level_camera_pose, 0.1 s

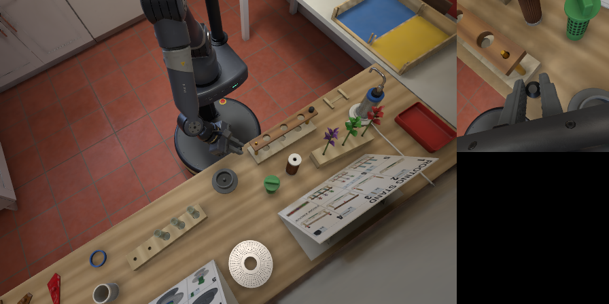R -46 885 399, 64 77 -7, -11 0 -99, 19. Base. Camera 1815, -9 91 40, 100 10 0
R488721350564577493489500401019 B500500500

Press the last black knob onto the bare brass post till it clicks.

R491717352562577484475500403000
